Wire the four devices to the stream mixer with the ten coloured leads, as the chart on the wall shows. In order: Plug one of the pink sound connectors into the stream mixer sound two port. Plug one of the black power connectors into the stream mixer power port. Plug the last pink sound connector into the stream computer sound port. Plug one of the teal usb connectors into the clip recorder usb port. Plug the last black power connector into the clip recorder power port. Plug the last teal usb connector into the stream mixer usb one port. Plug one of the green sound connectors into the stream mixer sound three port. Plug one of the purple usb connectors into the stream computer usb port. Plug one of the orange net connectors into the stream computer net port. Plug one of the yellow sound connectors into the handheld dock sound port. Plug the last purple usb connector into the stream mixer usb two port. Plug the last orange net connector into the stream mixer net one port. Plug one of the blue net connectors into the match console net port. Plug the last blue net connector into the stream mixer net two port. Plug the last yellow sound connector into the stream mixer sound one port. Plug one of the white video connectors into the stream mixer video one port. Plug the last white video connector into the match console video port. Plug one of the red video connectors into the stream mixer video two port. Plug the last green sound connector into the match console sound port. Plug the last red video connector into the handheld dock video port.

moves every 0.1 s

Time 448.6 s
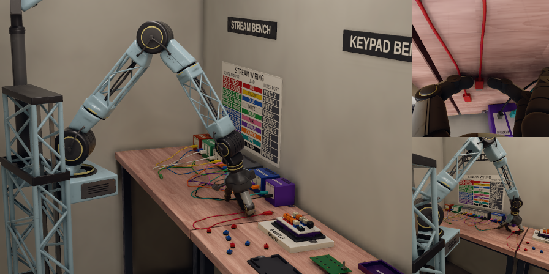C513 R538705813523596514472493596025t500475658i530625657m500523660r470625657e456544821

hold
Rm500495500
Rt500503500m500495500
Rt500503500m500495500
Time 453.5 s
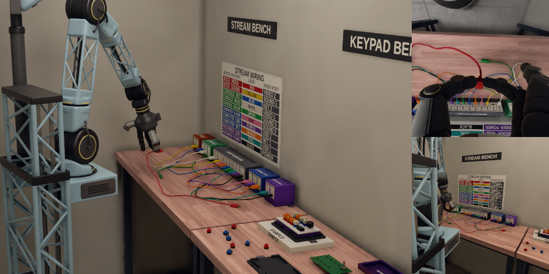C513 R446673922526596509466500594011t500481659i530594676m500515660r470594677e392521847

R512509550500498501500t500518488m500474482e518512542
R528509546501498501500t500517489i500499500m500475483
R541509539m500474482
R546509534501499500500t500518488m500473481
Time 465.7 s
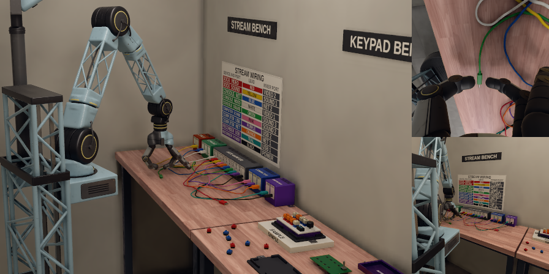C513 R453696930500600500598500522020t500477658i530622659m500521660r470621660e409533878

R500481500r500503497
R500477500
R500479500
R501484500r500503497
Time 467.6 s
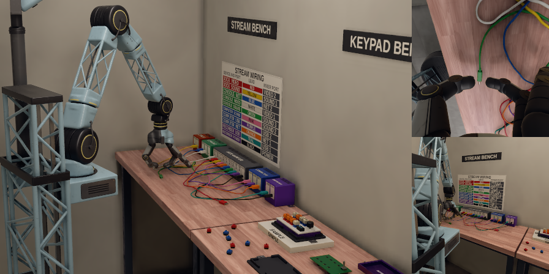C513 R453696929500600500598500522020t500477658i530622659m500521660r470623659e408532876

R500508499
hold
hold
hold
hold
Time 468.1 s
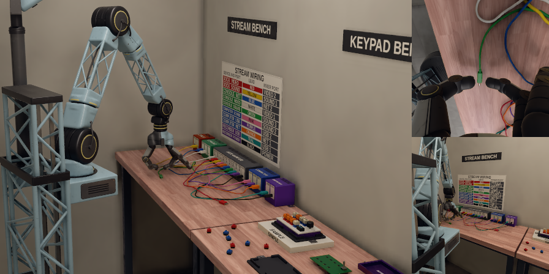C513 R453697929500600500598500522020t500477658i530622659m500521660r470624657e409533877

R499501500498500499500
R499502501496500497500
R499504502493500496500
R499506502491500495500
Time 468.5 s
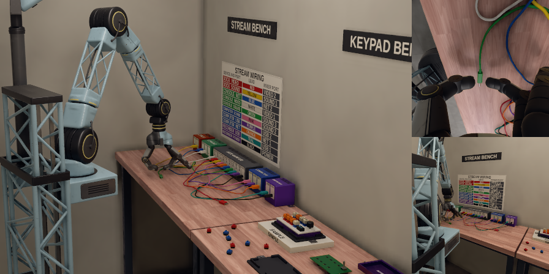C513 R453698929504600493598498522020t500477658i530622659m500521660r470624657e406534881

R499508503490500494500
R499507503489500494500
R499507503490500494500
R500506502492499495500
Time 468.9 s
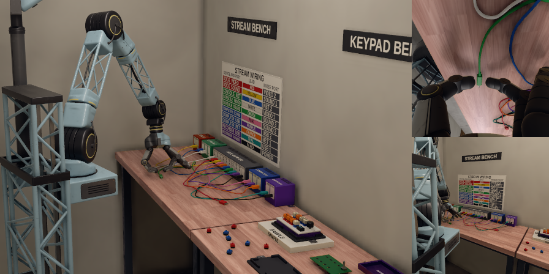C513 R453701930512597479597493522020t500477658i530622659m500521660r470624657e400539891

R499509501495499497500
R500511500t500502500i500502498m500498500
R501509500t500505500m500495500
Rm500495500
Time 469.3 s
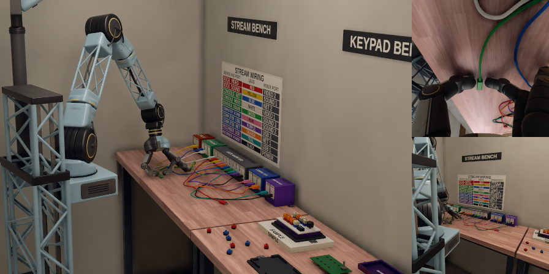C513 R453704930513596476597492523015t500480658i530622660m500518660r470624657e399542897

Rt500504500m500495500
Rt500503500m500495500
Rt500503500m500495500
Rt500504500m500498500
Rt500502498m500495497r500499501
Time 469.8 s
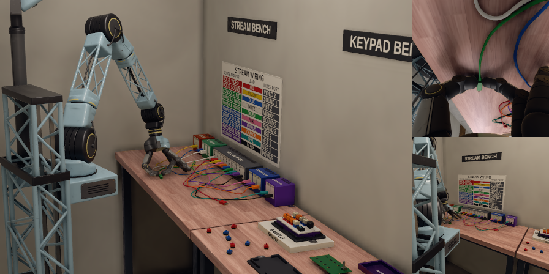C513 R453704930513596477597492523007t500483658i530621660m500514661r470624657e399542897

Rt500508494i500499500m500485490r500494505
Rt500513490i500496503m500476483r500493506
R500498499t500515490i500493505m500475483r500492506
R500491499t500516490i500494504m500474483r500492506
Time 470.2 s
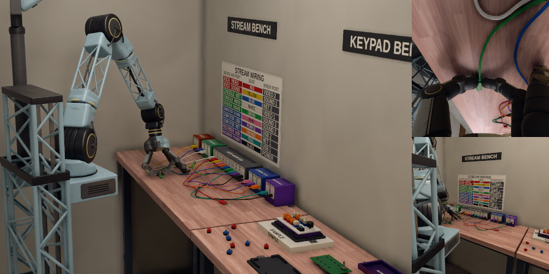C513 R453704930513596477597492523005t500484658i530613667m500512659r470618663e399542897

R500482500t500515491i500496503m500476485r500492506
R500471500t500512493i500498501m500481489r500492505
R500464501500499500500t500509495i500499501m500486492r500492505
R502456506500493500500t500508495m500488493r500492505
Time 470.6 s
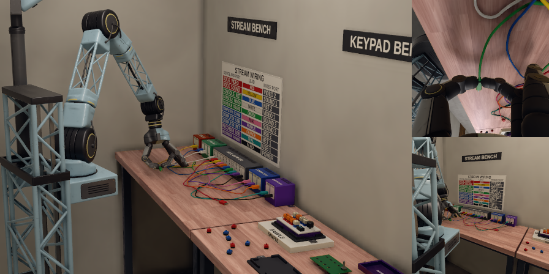C513 R453694930514596477597492524005t500484658i530605672m500512660r470608669e397537889

R506453515499484500500i500502498m500487492r500492505
R511460528499470500500t500510493i500502498m500484490r500492505
R515471538499459499500t500512492i500501499m500481488r500493503
R515480539500457499500t500514491i500496502m500479486r500496502
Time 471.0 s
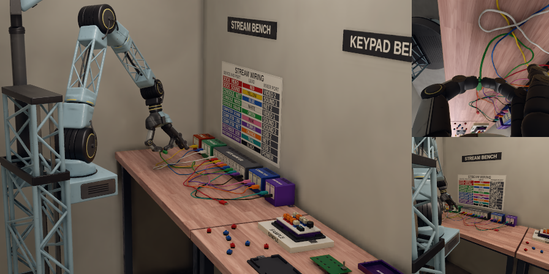C513 R456678938520596482585492551005t500484658i530606671m500512660r470600674e396532880

R514485534500462500500t500515490i500494503m500477484r500498501
R511489525500472500500t500517489m500474482r500498501
R508493518501481500500i500495502
R503497509501491499500t500518489i500495502m500473482
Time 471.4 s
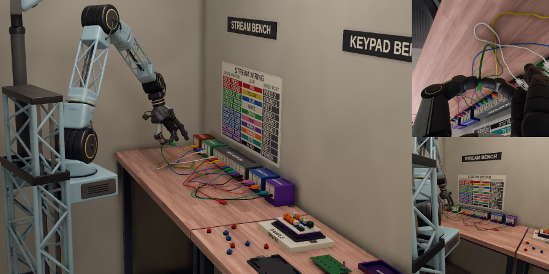C513 R462673952526596493549493587004t500484658i530600674m500512660r470596676e399532879

Ri500495502
R500500500t500517489i500496502m500475483r500498500
Rt500513491i500495502m500480487r500497501
Rt500510494i500494503m500485491r500495502
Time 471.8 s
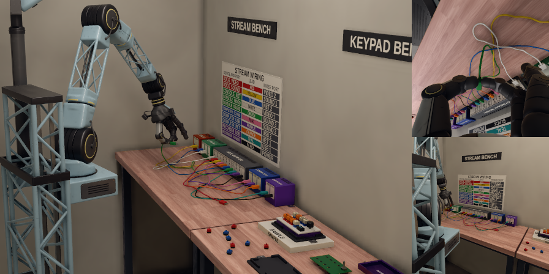C513 R462672953527596494547492588004t500484658i530594676m500512661r470593677e399532879

Rt500509494i500497501m500487492r500498501
R500500500499500501500i500500499r500501500
R500500500498500502500i500502499
R503496506497499503500
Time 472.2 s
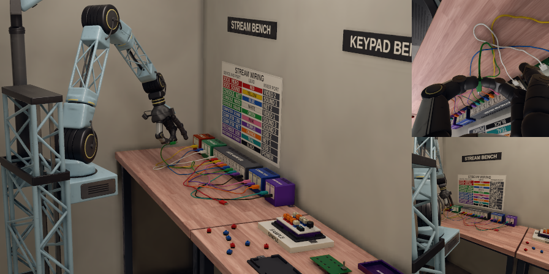C513 R462672953526596493547494588004t500484658i530592677m500512661r470593677e399532879

R507490515495497504500
R511482527496494504500e508509516
R515476536498490502500i500501500r500501499e508509515
R517472540499488500500t500510493m500484490
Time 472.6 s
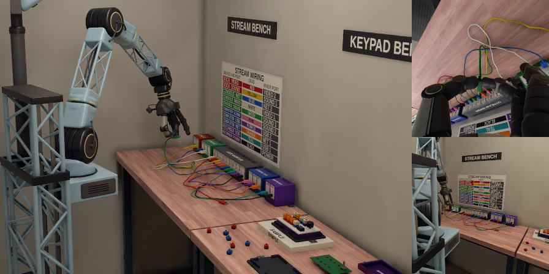C513 R466666963522597490540500592004t500484658i530594677m500512661r470593677e403535885

R518471542500488500500t500510494m500485491
R518472543500487500500t500511493m500483489
R517473543501487500500t500513492m500480488
R519480541501484499500t500515490m500478485
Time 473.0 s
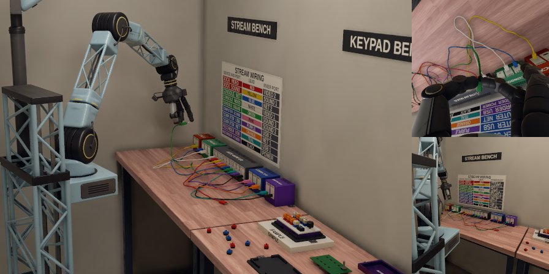C513 R474654980523597494522501597004t500484658i530594677m500511661r470594676e408540891

R522493540501479499500t500516489m500475483
R521514530500476499500t500518488m500473481
R516535514501477500500
R510549499501480500500
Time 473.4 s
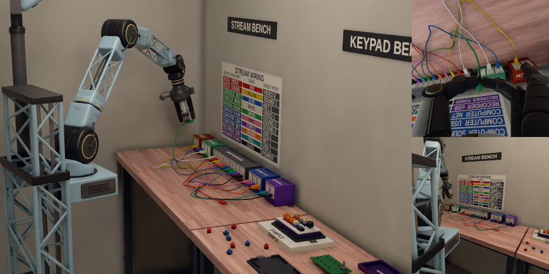C513 R482658993524597501491501600004t500484659i530594677m500512661r470594676e416547897

R507553492501482499500
R507554492501484499500
R510552493501486500500
R514547496501489500500
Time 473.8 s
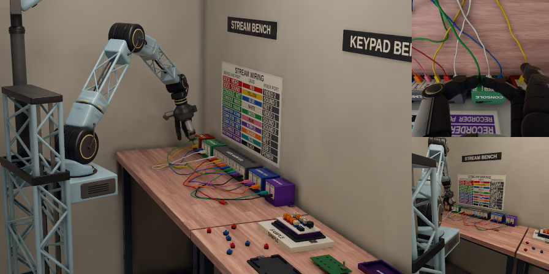C513 R485680990523597507468501595004t500484659i530594677m500512661r470594676e423551898

R516541500501493500500
R515530503
R512520503
R508511502t500516489m500475483
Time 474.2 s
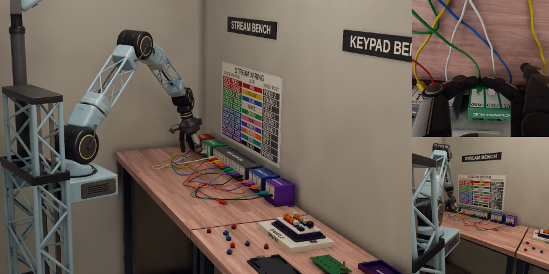C513 R491694991522597509462500593004t500484659i530594677m500512661r470594676e430558902

Rt500513491i500497501m500480487r500497501
Rt500510494i500496502m500485491r500495502
Rt500509494i500497501m500487492r500497501
Rt500510493i500500499m500484490r500500501
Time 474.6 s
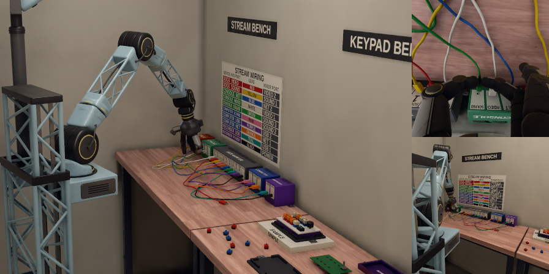C513 R492695991522597509462500593004t500484659i530591678m500511661r470593677e430559903

Rt500512492i500502499m500481488r500501500
Rt500513491i500503499m500480487
Rt500512493m500482489
Rt500509494i500499500m500487492r500499500
Ri500499500
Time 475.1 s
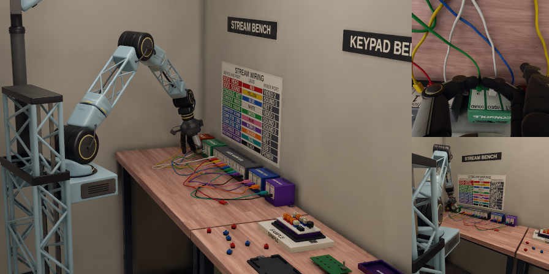C513 R492695991522597509462500593004t500484659i530593677m500512661r470594677e430559903

R501500500499500501500i500501500m500485491r500501500
R502500501499500502500t500511493m500483489
R502500501499500503500i500501500m500483490r500499500
R502499500499500503500t500509494i500499500m500487492
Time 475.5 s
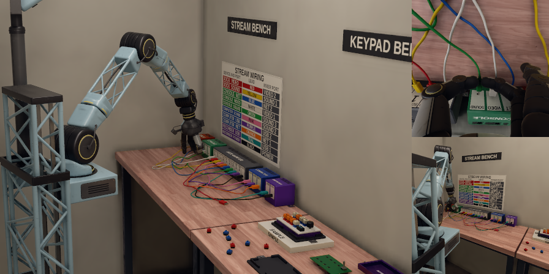C513 R492695991520598508462500593004t500484659i530594677m500512661r470594677e432560903

R501499500499500503500r500499500
R501500500498500503500t500510493m500484490
R502500500t500512492i500501499m500481488r500501500
R502500500499501502500t500513491m500480487
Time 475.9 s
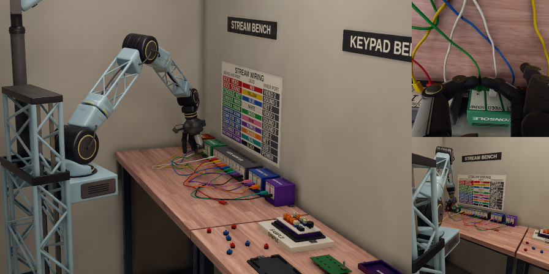C513 R493695991516598506462501593004t500484658i530593676m500512661r470595676e435562903

R502500500499501503500
R502500501499500503500t500512493m500482489r500498501
R502500501499500503500t500509494i500499501m500487492r500497501
R501500500498500503500t500510493i500500501m500484490r500498501
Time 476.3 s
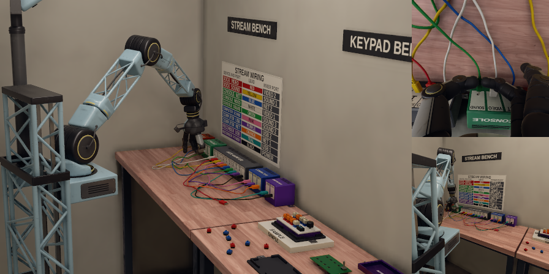C513 R493695992512599504463501593004t500484658i530594676m500512661r470595676e437563903

R502500500t500512492m500481488
R502500500499500502500t500514491m500479486
R501500500499500503500t500515490m500476484r500499500
R502500500499500503500m500477485
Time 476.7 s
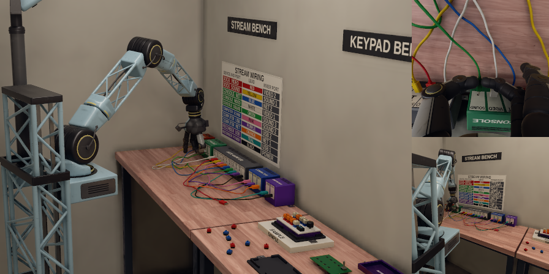C513 R494695992508600502462501593004t500484659i530594677m500511661r470595676e439565903

R502500500499501503500t500513491m500480487r500498501
R502500500498501503500t500515490m500478485
Rt500516489i500500499m500475483r500499501
R502501500499500502500t500518488m500473481
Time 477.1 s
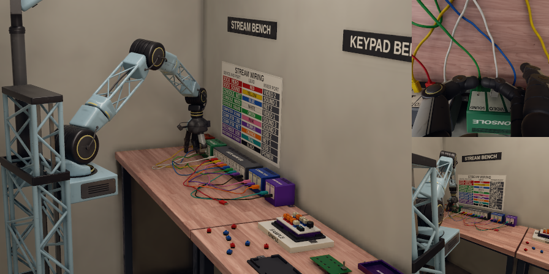C513 R495695992505600500463502593004t500484659i530594677m500512661r470596676e441568904

R501500500499500503500
R502500500498500503500t500516488m500475482r500497501
R502500501498500503500t500514491i500499501m500479486
R502500500t500515490i500500501m500476484
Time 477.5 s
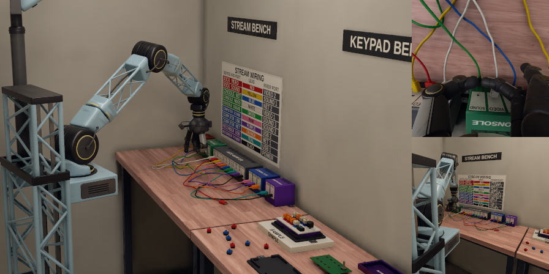C513 R495695992501600498463502593004t500484659i530594676m500511661r470596676e444570904

R503500500499501502500t500517488m500474482r500498501
R502501500499501502500t500518487m500473480
R503501500
R503501501i500500499
